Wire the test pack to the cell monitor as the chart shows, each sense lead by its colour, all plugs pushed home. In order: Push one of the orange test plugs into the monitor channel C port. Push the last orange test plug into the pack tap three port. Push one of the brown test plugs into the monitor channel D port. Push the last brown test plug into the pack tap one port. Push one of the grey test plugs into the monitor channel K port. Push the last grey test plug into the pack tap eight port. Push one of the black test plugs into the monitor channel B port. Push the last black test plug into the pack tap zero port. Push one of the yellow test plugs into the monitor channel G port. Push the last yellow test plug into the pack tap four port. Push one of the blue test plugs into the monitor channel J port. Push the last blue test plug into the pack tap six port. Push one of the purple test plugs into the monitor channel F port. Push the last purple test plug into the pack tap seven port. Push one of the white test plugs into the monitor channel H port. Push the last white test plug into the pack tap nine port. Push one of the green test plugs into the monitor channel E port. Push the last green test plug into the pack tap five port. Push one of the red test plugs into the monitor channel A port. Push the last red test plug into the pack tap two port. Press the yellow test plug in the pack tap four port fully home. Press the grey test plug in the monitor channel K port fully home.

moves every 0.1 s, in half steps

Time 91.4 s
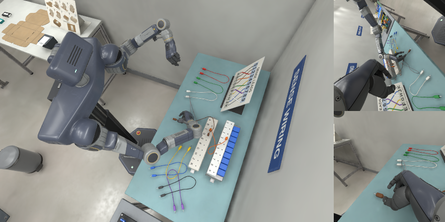C564 R490791374439577520532500595014t515527624i516567625m507543575r490540566l479539559e450737299 L494726443555582484528500596010t515471624i515435626m507456574r490459566l479461560e411720477

R464514505500504500500
R465520505500506500500
R475530503e484514496
R487536501e497504503
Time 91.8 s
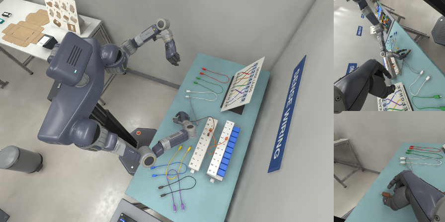C564 R483796375439576522534500594014t515527624i516567625m507543575r490540566l479539559e445742297 L493726443555582484528500596010t515471624i515435626m507456574r490459566l479461560e411720477

R496528500e501500507
R498514499e501498507
hold
R496502498t499500500
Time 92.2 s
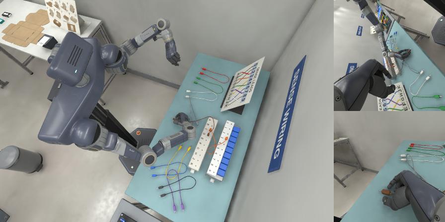C564 R483800375439576522534500594014t516526624i516567625m507543575r490540566l479539559e445742298 L494726443555582484528500596010t515471624i515435626m507456574r490459566l479461560e411720477

Rt499501500
Rt499504500i500496500
hold
Rt499505500
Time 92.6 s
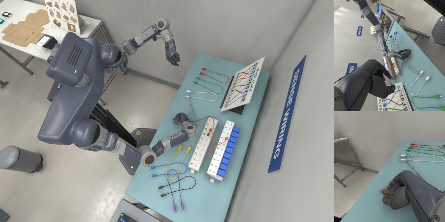C564 R483800375439576522534500594010t516529624i516565625m507543575r490540566l479539559e445742298 L493726443555582484528500596010t515471624i515435626m507456574r490459566l479461560e411720477

Rt499504500i500496500
Rt499504500i500496500
R497500497t498505500i500496500
Rt498505500i500495500
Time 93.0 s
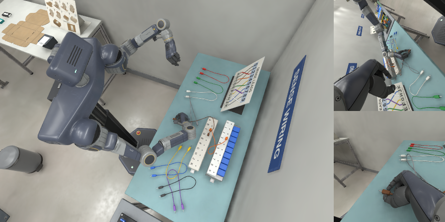C564 R483800375439576522534500594004t517533625i516561625m507543575r490540566l479539559e445742298 L493726443555582484528500596010t515471624i515435626m507456574r490459566l479461560e411720477

Rt498505500i500495500
Rt499503499i500498499
Rt500511496i502490496m500500498r500500499l500500499
Rt500520492i503482492m500500497r500500497l500500497
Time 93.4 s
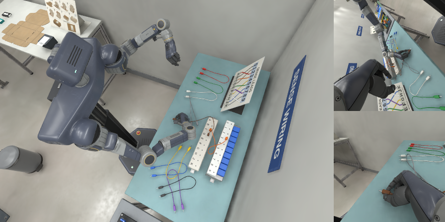C564 R483800375439576522534500594001t517535625i516559625m507543574r490540565l479539559e445742298 L493726443555582484528500596010t515471624i515435626m507456574r490459566l479461560e411720477

Rt501522491i504480491m500500497
Rt500516494i503485494m500500497r500500497l501500497
Rt500512496i501489496m500500497r500500497
Rt499509497i498491497m500500497l501501498
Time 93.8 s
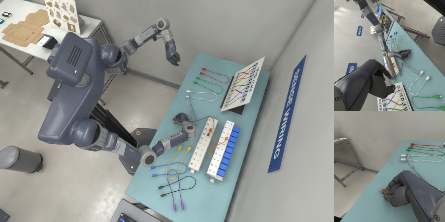C564 R483800375439576522534500594000t517536624i517559625m507544570r491540561l479539555e445742298 L493726443555582484528500596010t515471624i515435626m507456574r490459566l479461560e411720477

Rm500500497r500500497l500500498
Rt500510497i502489497m500500497l500500498
R499484497499502497500t501513495i503486495m500500497r499501497l500500498
R499458497498502495500t501515495i503484494m500500497
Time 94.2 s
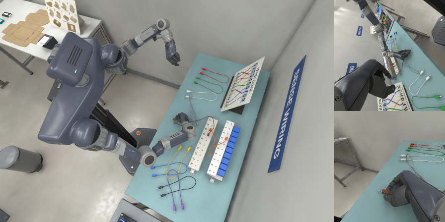C564 R483799375440577522535501594000t516536624i517559625m507544566r490540558l479540553e444742297 L493726443555582484528500596010t515471624i515435626m507456574r490459566l479461560e411720477

R510432502494502489500t501513496i502486495m500500497l500501499
R529416503487504484500t501515495i501485494m500501498r500501499l500501499
R552414506482506480500t502518493i502482493l500501499
R565424509483506478500t502520492i503480492m500501499r500501499l500501499e553448502
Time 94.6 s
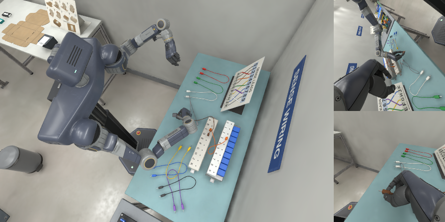C564 R490783376450585516538505592000t516536624i516558625m507544563r490541557l478541551e448738294 L493726443555582484528500596010t515471624i515435626m507456574r490459566l479461560e411720477

R573432511486504477500t502516494i503484494r500501499e556442510
R578434510486504477500t501509497i502490497r500501499
R579436508486506477500i502491497r500502499
R576438510488506478500i501490496
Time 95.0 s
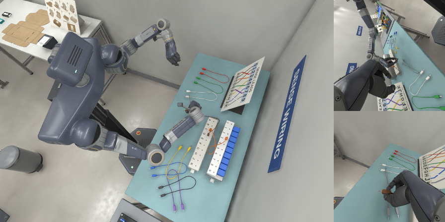C564 R508769378465594508543508590001t516536624i516559625m507545563r490543556l478542551e460725297 L494726443555582484528500596010t515471624i515435626m507456574r490459566l479461560e411720477

R576438510488504476500t501510497i501489496
R579438508486504475500i501490497
R579440508488504476500t501512496i502488496
R578440510489504474500t501514495i502485495
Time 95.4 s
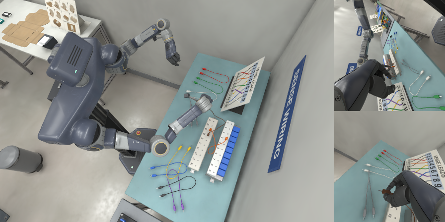C564 R527756380482598499547509588001t516536624i516559625m507545563r490544555l478542551e467712305 L493726443555582484528500596010t515471624i515435626m507456574r490459566l479461560e411720477

R576440510490504472500t502517494i503483493e522434541
R577438508491504470500t502519493i504481492
R573442506492504467500t502521492i504479491
R567448506495506464500
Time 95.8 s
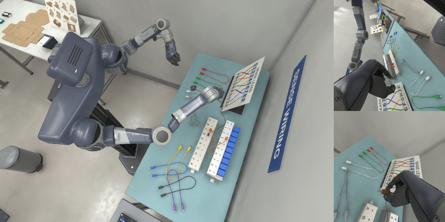C564 R543744381501600493551506586001t517536624i518558625m507545563r490544555l478542551e471699314 L494726443555582484528500596010t515471624i515435626m507456574r490459566l479461560e411720477

R562456502496506462500
R557464498498504462500i499479490
R553484487495502464500t505521492
R551508476490502466500
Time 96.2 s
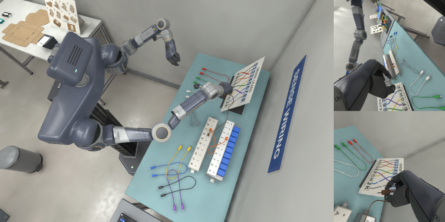C564 R558735382527596489554494584000t514537624i522558625m507545563r490544555l478542551e472697315 L493726443555582484528500596010t515471624i515435626m507456574r490459566l479461560e411720477

R539538458485500472500
R523562444482498482500t507521491i497479490
R509568426483498484500t508520492e496536451
R500558416484496481500t507514495i495486494
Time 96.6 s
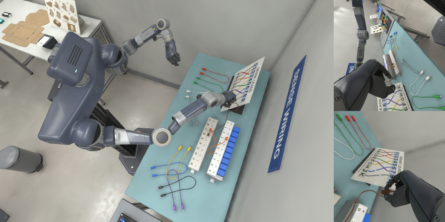C564 R567747369545586477552496585000t516537624i524557625m507545563r490544555l478542551e471703309 L494726443555582484528500596010t515471624i515435626m507456574r490459566l479461560e411720477

R493542406486496475500t505509497i494491496
R488524402489496469500i496491497
R491534416490494468500t500510497i500492498
R498560443490492468500t499512496i501489496
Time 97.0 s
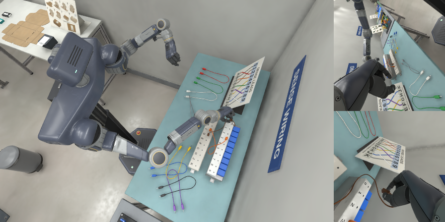C564 R566754349563572471548493588001t520536624i516559625m507545563r490544555l478542551e464714289 L493726442555582484528500596010t515471624i515435626m507456574r490459566l479461560e411720477

R499568471492494477500t499513496i502487495
R501558487t499510497i502489496
R502534496499500497500t498509497i501491497
hold
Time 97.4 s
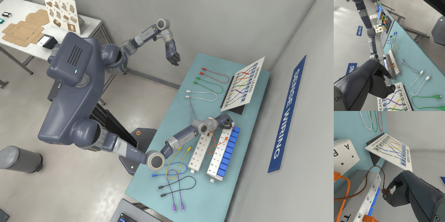C564 R567766346571564471544492589001t520536624i516559625m507545563r490544555l478542551e460722289 L494726443555582484528500596010t515471624i515435626m507456574r490459566l479461560e411720477

hold
hold
hold
hold
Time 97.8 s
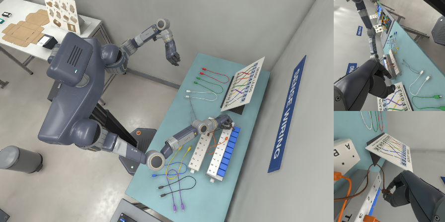C564 R567766346571564471544492589001t518536624i516559625m507545563r490544555l478542551e460722289 L493726443555582484528500596010t515471624i515435626m507456574r490459566l479461560e411720477

R498496499
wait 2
R497498497
hold
R499500497498500499500
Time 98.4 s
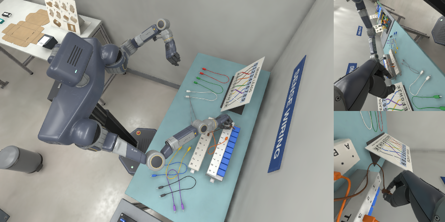C564 R567766345571564471544492589001t518536624i516559625m507545563r490544555l478542551e460722289 L493726443555582484528500596010t515471624i515435626m507456574r490459566l479461560e411720477

R498502499491500501500t498509497
R497502501486500503500
R499502502483500504500
R497502501481500503500
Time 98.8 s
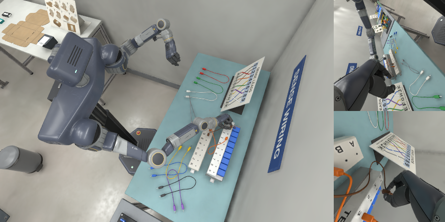C564 R567767346570562464545502589001t517536624i516559625m507545563r490544555l478542551e462720291 L493726443555582484528500596010t515471624i515435626m507456574r490459566l479461560e411720477

R497502501482500501500
R498502499486500503500
R496504498
R496504498498500499500
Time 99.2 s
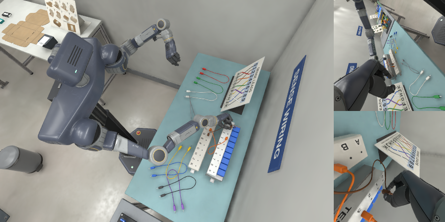C564 R567768346569560459544511589001t517536624i516559625m507545563r490544555l478542551e463718294 L493726443555582484528500596010t515471624i515435626m507456574r490459566l479461560e411720477

R496506498e503494503
R497506497500500500500e504496506
R497506497e502500505
R497508497
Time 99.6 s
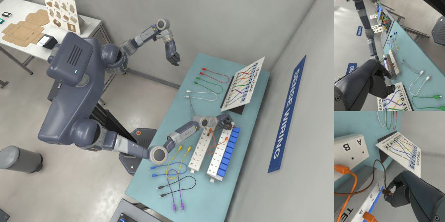C564 R567769346569559459544511589001t516536624i516559625m507545563r490544555l478542551e464718294 L493726443555582484528500596010t515471624i515435626m507456574r490459566l479461560e411720477

Rt500511496i502489496
Rt501514495i502486495
Rt502516494i503484494
Rt502518494i503482493
